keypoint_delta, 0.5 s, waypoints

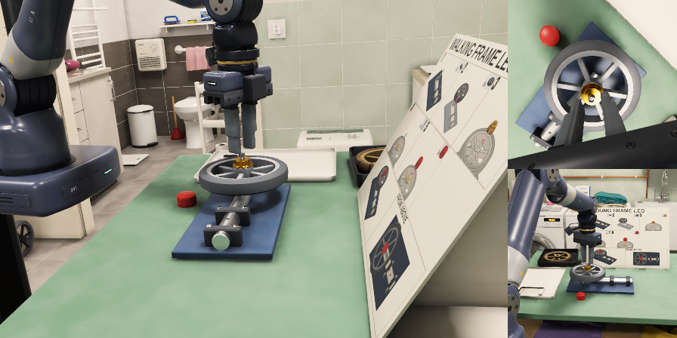R -34 206 790, -3 100 1, 67 1 74, 24. Base. Camera 1170, -2 30 95, 100 7 0

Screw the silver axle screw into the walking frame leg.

R497509502507501504497500492 B500500500
